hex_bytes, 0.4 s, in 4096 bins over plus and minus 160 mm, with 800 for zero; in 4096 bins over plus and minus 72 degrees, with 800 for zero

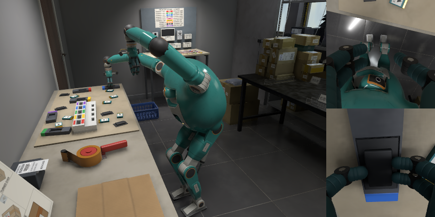R -499 607 2033, -1 100 0, 26 0 -97, 30, tips 0 -26 129, 12 22 130, -12 22 130. L -189 329 1389, 0 100 0, -43 0 90, 38, tips 0 28 145, 12 -27 146, -12 -27 146. Base. Camera 637, -1 38 92, 100 3 0

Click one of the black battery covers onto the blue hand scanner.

8048028A0800800800E0E800800800800800800800800800800800800800800800B2A800800800800800800800800800800800800
